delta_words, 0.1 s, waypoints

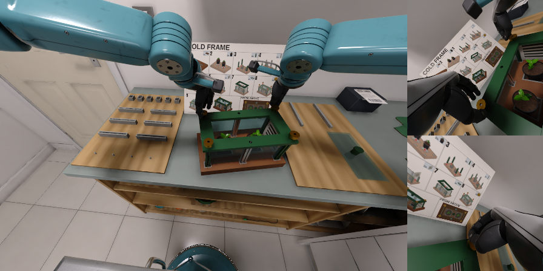R 238 279 380, 0 100 1, 60 -1 80, 0, tips 23 51 116, 22 61 126, 7 59 124. L 0 268 345, 0 100 -1, -36 0 -93, 33, tips 15 -23 125, 24 -71 126, 6 -71 125. Base. Head 6 49. Camera 1255, 0 75 66, 100 0 0

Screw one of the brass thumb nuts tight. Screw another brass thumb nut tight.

R left 3 down 1 near 5 tipnear 1 open 42t489461508i501511502m500511502 L near 1 tipaway 1 close 1t500500500i499500500m500500500 B500500500 E500499
